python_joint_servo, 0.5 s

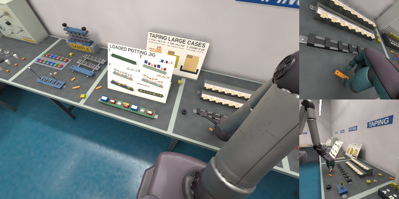R joints 7 28 -4 144 18 -28 -1, 378 -78 40, 0 0 -100, 89 -46 0, 13, tips 15 27 125, 16 66 126, 6 44 74, -10 40 66, -21 39 59. Torso joints 720. Base. Head 20 57. Camera 8 177 742, 52 19 -84, 34 -94 0
arm.servo_j([0.115, 0.487, -0.074, 2.510, 0.322, -0.494, -0.020])
arm.gripper.move(0.013)
arm.move_thumb(0.015, 0.027, 0.125)
arm.move_index(0.016, 0.066, 0.126)
arm.move_middle(0.006, 0.044, 0.074)
arm.move_ring(-0.010, 0.040, 0.066)
arm.move_little(-0.021, 0.039, 0.059)
torso.move(0.720)
base.move(0.000, 0.000, 0.000)
head.move(0.345, 0.990)

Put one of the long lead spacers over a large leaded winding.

arm.servo_j([0.138, 0.617, -0.045, 2.494, 0.287, -0.605, 0.027])
arm.gripper.move(0.000)
arm.move_thumb(0.015, 0.036, 0.125)
arm.move_index(0.016, 0.054, 0.126)
arm.move_little(-0.022, 0.039, 0.059)
head.move(0.343, 0.990)
